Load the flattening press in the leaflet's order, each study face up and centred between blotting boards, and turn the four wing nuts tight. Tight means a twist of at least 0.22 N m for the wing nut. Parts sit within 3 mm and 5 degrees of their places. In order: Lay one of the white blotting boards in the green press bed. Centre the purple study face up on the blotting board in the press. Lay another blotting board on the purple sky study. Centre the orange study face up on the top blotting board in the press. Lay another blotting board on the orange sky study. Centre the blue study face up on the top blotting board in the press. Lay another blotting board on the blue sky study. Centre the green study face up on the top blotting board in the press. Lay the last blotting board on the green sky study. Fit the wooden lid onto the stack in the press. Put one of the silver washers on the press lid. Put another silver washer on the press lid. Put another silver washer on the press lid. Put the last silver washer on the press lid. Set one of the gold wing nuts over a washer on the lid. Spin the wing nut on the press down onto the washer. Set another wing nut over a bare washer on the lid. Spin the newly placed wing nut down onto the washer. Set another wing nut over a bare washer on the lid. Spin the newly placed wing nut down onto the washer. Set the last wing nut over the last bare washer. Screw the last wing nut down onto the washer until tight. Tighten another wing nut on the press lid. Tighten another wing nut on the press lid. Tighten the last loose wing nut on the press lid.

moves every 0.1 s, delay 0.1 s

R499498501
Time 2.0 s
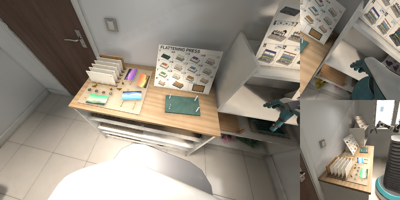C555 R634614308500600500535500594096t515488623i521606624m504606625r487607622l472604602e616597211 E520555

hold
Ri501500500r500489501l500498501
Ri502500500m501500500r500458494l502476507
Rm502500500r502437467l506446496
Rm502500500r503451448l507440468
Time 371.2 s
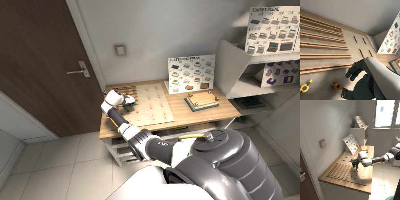C547 R466664389500600500554500584026t515527625i523567625m506568625r490540566l478539559e498618300 E460546

R490513499501496500500
R492516499501497500500
R496514498
R499509498
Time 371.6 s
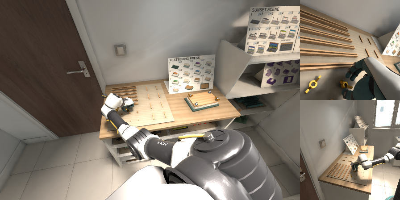C547 R463671389500600500549500587026t515527625i523567625m506568625r490540566l478539559e496617300 E460546

R500504498500500500500
R500500499
hold
Rt500506500i500496500m500496500
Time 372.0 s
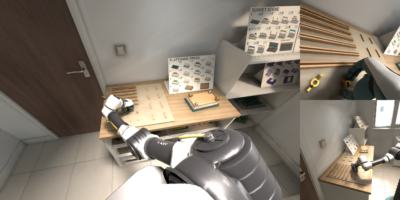C547 R463673389500600500549500587026t515526625i523567625m506568625r490540566l478539559e496617301 E460546

hold
Ri500496500m500496500
Rt500506499i500496500m500496500
Ri500496500m500496500
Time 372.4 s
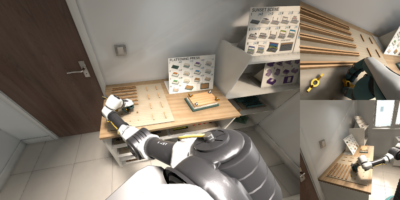C547 R463673389500600500549500587017t515531625i523563625m506563625r490540566l478539559e496617301 E460546

Rt500505500i500495500m500496500
Ri500495500m500496500
Rt500500499i500499500m501500500
Rt501508497i499497498m500497498r500500499
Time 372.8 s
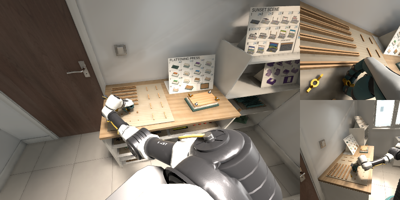C547 R463673389500600500549500587010t515534625i524559626m506560626r490540566l478539559e496617301 E460546

Rt501516494i499493497m499493497r500500497l501500497
Rt502521492i498490496m499491496
Rr500500497
Rm500491496r500500497l501500498
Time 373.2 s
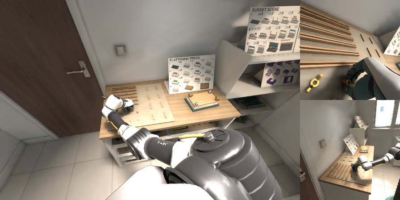C547 R463673389500600500549500587006t515537623i524558625m506559625r490540563l479539557e496617301 E460546

Rl501500498
Rr500500497l500500498
Rl500500498
R500494499t503517494r500501497l500500498
R501489499
R509482499500502499500l500501498
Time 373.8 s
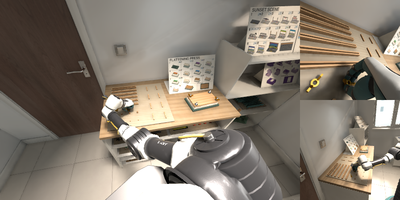C547 R463672389500600500549500587006t515537623i523558625m506559625r490540559l479539553e496617301 E460546

R520477500501504498500
R538477502502508497500r499501499l500501499
R552481502502510497500
R562485501503512497500
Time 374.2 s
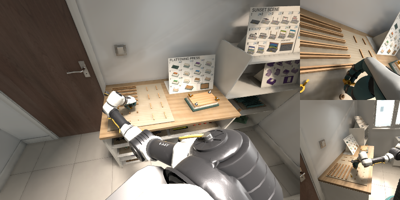C547 R468666389502600501552498585007t515537624i523558625m506559625r490541557l479540551e500620300 E460546

R567486499503512497500r500502499l500501499
R569487499504511497500
R567487499504510498500
R567487499504510498500
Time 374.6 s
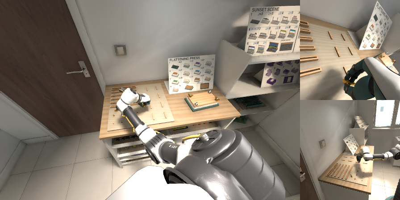C547 R498660390506600505567492574007t515537624i523558625m506559625r490543556l478541551e516627299 E460546

R568486500504510498500
R567486501503511498500
R567485501502511498500
R567484501501512497500
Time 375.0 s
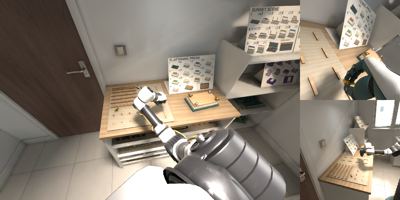C547 R525655391509599509577487563007t515537624i523558625m506559625r490543556l478542550e539629301 E460546

R566485501501512496500
R566487501501513495500
R567490501500514495500
R567494501500514495500
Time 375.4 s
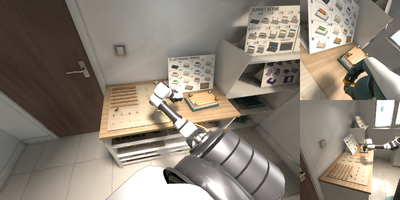C547 R550650391514599509584483551007t515537624i523558625m506559625r490543556l478542550e562622305 E460546

R566498501501513495500
R565503501502512495500
R559506500502511496500
R545505499502508497500
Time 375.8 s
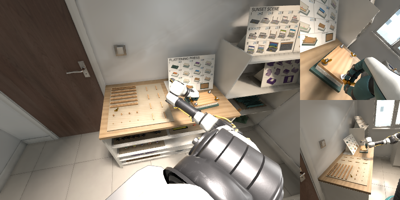C547 R581650392523597507592476532007t515537624i523558625m506559625r490543556l478542550e581609307 E460546

R531503499502505498500
R515500499
R504499500500501499500
hold
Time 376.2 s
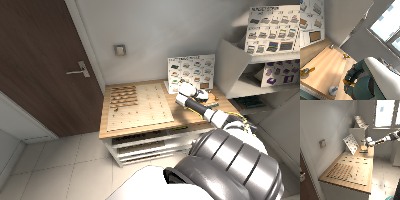C547 R595652392526596507593473524006t515537624i523558625m506559625r490543556l478542550e588602307 E460546

Rt502517493m499490495
hold
hold
R495500502500503500500
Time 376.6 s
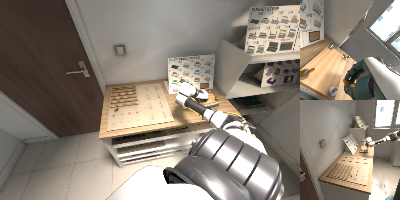C547 R595652392527596506593472523006t515537623i523558625m505559625r490543556l478542550e587603307 E460546

R490502505501506500500t501514495i499492497m501492496
R485505508501507500500t501511497i499493498m501494497
R486507508500507499500
R490507504t501512496i499494498
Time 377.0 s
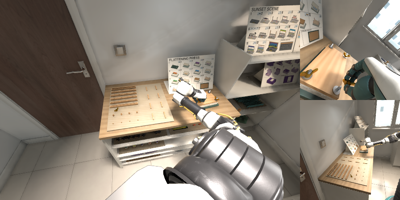C547 R592653394527596505595472517007t515537624i524558625m506559624r490543556l478542550e579609309 E460546

R497505501500502500500
R502502499
R503500499500500503500t502514495m499493497
R504499499499500507500
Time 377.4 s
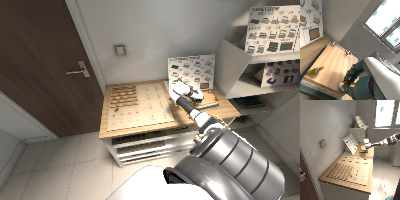C547 R590656395527596504595472513007t515536624i524558625m506559624r490543556l478542550e572612311 E460546

R504499500499500512500i498493498m500492497
R503499500499500514500t502515494m500492496
R503499499498500514500t503517494i498491497m500491496
R502499499498500511500t503518493m499490495
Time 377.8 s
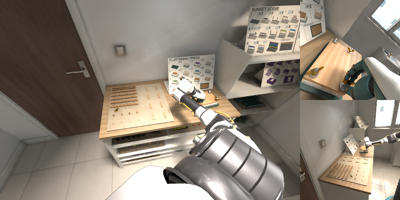C547 R591657395516599503598484513007t515537624i524558625m506559625r490543556l478542550e579606311 E460546

R501498499499500509500i498491496
R500498499499500505500
hold
Rt501511496i499494498m500494497
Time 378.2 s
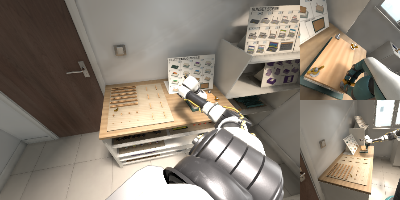C547 R591657395501600501599499513006t515537624i523558625m505559624r490543556l478542550e585600312 E460546

R499498499500500500500
hold
R500501499
R500504499
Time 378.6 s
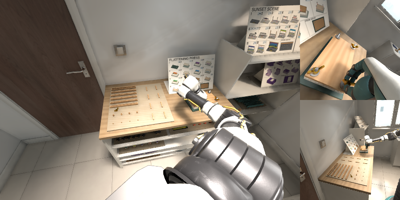C547 R591657395500600500599500513007t515536624i524558625m505559624r490543556l478542550e585600312 E460546

R499506499
R499505499
hold
R499499499t501509497i499495498m500496498
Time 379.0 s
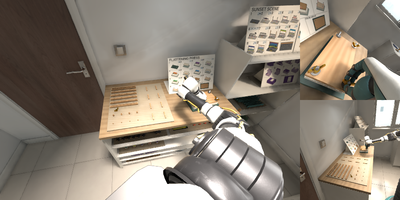C547 R591660395500600500599500513007t515536624i524558625m505559624r490543556l478542550e583602312 E460546

Rt500503499i500499499m500499499
Rt500499500i500501500m500501500
Rt500497500i500503500m500503500
Rt500495500i500505500m500505500
Rt500487500i500513500m500513501r500498504l501498502
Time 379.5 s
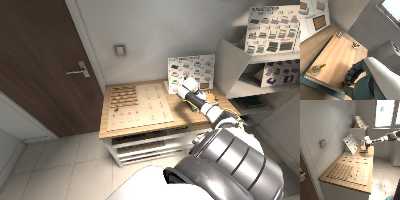C547 R591660396500600500599500513011t515534624i524560625m505560624r490543556l478542550e583603312 E460546

Ri500511501m500510501r500499503l501498505
Ri500506501m501506501r500498506l500499504
Rr500500504l500499506
Rr500500504
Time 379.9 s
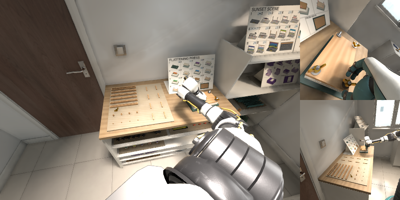C547 R591660396500600500599500513034t515522624i524572626m506572625r490541560l478540554e583603312 E460546

Rr500500502
Rt500500501r500500502l501500502
hold
Rr500500501
Rr500499501
R500498500
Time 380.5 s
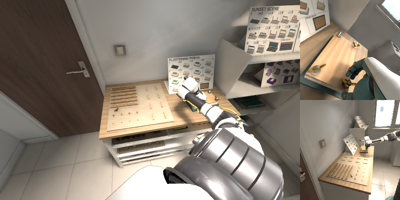C547 R591660396500600500599500513035t515521625i524571626m506572625r490541565l479539560e583603312 E460546

R505498507
R510497514500500501500
R515497514
R517498509
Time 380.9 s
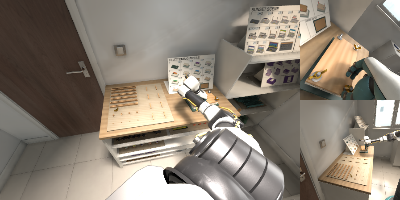C547 R594660400499600500599501513035t515522625i524571626m506572625r490540566l479539560e580603314 E460546

R519498500
R519498493t501504499
R515498485t501505499
R509498480t500506499
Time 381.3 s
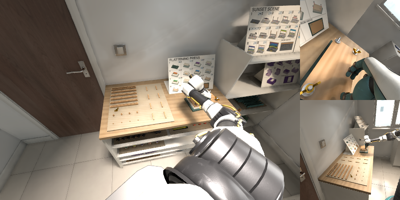C547 R602660400499600500599501513039t516518625i524571626m506572625r490540566l479539560e582601315 E460546

R500498478t498506499
R491498479
R484498484t494502499
R480499491t493499500
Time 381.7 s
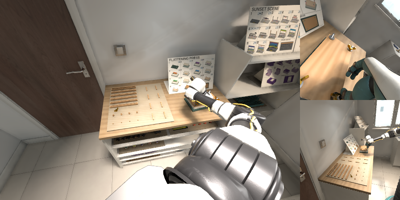C547 R601660393500600501599500513030t519527624i524571626m506572625r490540566l479539560e592593310 E460546

R479499501t494496501
R481499510t497494501
R487499516t500493501
R495500519t502494501
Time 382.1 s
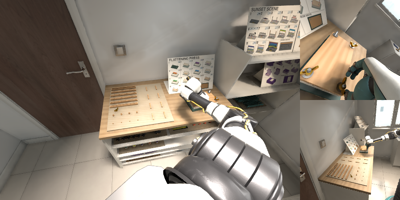C547 R594660395499600500599501513031t511526624i524571626m506572625r490540566l479539560e588598311 E460546

R504499518t504495501
R511499514
R517498506t506500500
R520498498t506503500
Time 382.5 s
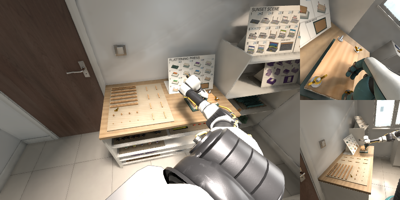C547 R597660401499600500599501514040t512517625i524571626m506572625r490540566l479539560e579603315 E460546

R518498489t504505500
R513498482t502507500
R505498478t500508499
R497498478t497507499
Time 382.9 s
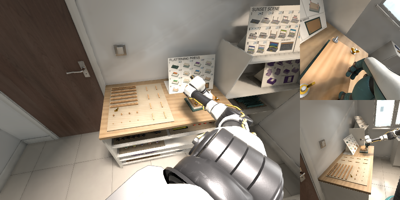C547 R603660397500600500599500513038t521519625i524571626m506572625r490540566l479539560e585598313 E460546

R488498481t494505499
R482499486t492502499
R479500494t491498500
R478500503t492494501
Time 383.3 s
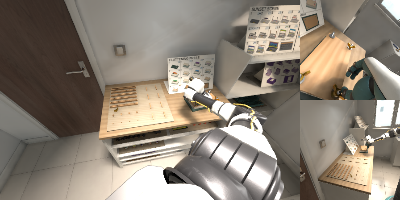C547 R598660392500600501599500513027t517530623i524571626m506572625r490540566l479539560e592593310 E460546

R483499512t496492501
R490499517t499492501
R499500519t502493501
R507499517t504495501
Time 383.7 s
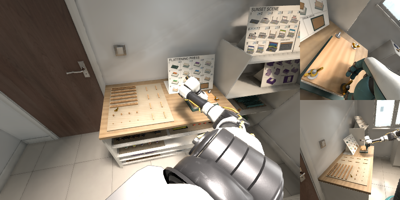C547 R594660396499600500599501513033t509523624i524571626m506572625r490540566l479539560e583601313 E460546

R514499510t506499501
R518498503t506502500
R519498494t506504500
R516498487t504507500
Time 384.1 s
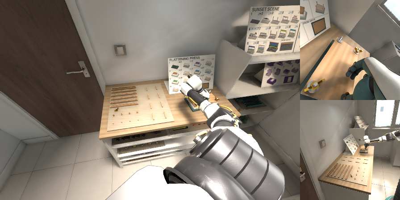C547 R600660401499600500599501514042t514515625i524571626m506572625r490540566l479539560e579602316 E460546

R509498481t502508499
R502498478t499509499
R492498478t496507499
R485499481t494504499
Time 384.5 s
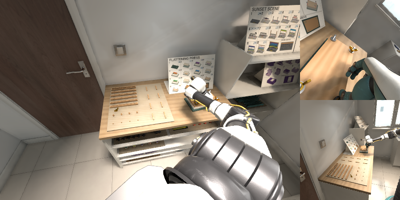C547 R602660395500600501599500513034t522523624i524571626m506572625r490540566l479539560e589596311 E460546

R480499489t492501500
R479500498t491496501
R481500508t493493501
R486500515t497492501
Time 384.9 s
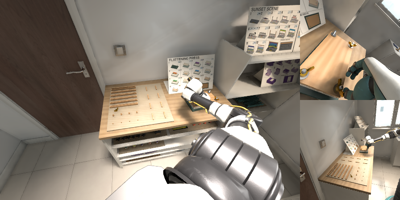C547 R596660392500600500599500513027t514529623i524571626m506572625r490540566l479539560e590596310 E460546

R493499518t500492501
R501499518t503494501
R510499514t505496501
R516499508t507499500
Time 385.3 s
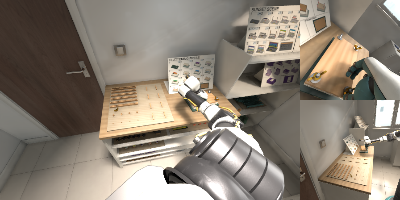C547 R595661400499600500599501513038t509518624i524571626m506572625r490540566l479539560e580603314 E460546

R519498499t507502500
R517498491t506505500
R513498484t504508500
R507498479t501510499
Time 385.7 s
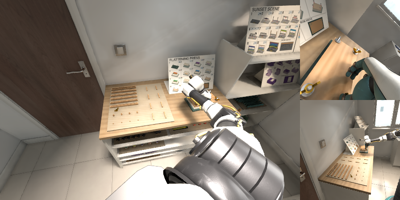C547 R601661400499600500599501514043t517514625i524571626m506572625r490540566l479539560e582601314 E460546

R498498478t497509499
R489498479t494507499
R483499485t493503499
R479500492t491499500
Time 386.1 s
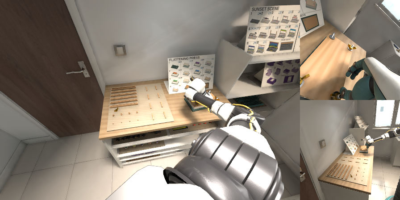C547 R601660393500600501599500513030t522526624i524571626m506572625r490540566l479539560e591594310 E460546

R479500502t491495501
R481500510t494492501
R489500517t498491501
R497500519t501492501
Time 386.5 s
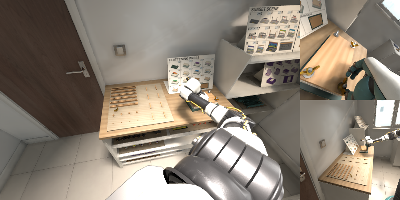C547 R594661395499600500599500513031t510526623i524571626m506572625r490540566l479539560e587599311 E460546

R505499517t503494501
R512499512t506497501
R517498504t507501501
R519498496t507504500
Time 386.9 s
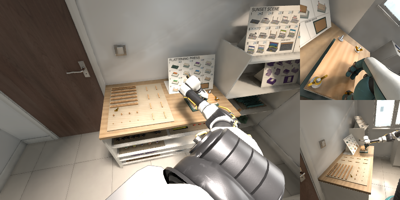C547 R598661401499600500599501514042t511515625i524571626m506572625r490540566l479539560e578603315 E460546

R516498488t506507500
R512498483t504511499
R507498485t500514499
R504498491t496517498
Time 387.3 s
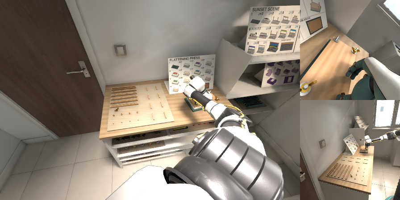C547 R603661398499600501599501514047t525510625i524571626m506572625r490540566l479539560e585599313 E460546

R502492498t491519498
R500485500t489520498
R485477493t489520497
R471474482t490518497
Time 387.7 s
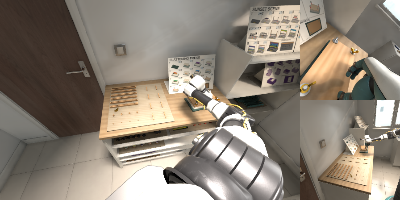C547 R602658398499600501599501513037t522519625i524571626m506572625r490540566l479539560e587597312 E460546

R474482482t492509497
R488492490t499494501
Rt502489502
hold
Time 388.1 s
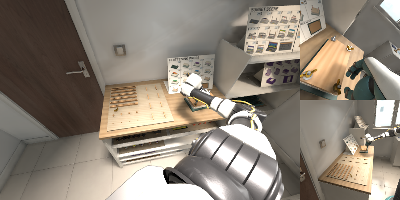C547 R594652394500600501599500513028t513529623i524571626m506572625r490540566l479539560e592591313 E460546

Rt501495501
hold
R498497498
R498498498
